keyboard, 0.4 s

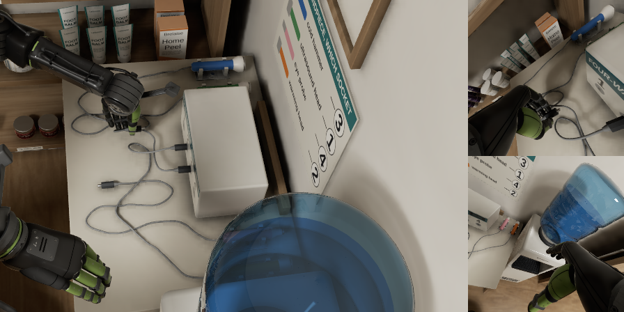R -143 932 358, 0 100 0, 100 0 -8, 96, tips 15 -12 123, 21 106 124, 4 106 125, -13 107 122, -28 104 102. L -87 1249 835, 9 97 -21, 25 -23 -94, 8, tips 15 -38 123, 21 -62 126, 4 -60 125, -12 -58 123, -27 -58 109. Base. Camera 1309, 10 84 53, 99 -12 0

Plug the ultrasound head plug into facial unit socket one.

L> d32 w6 e1 x8
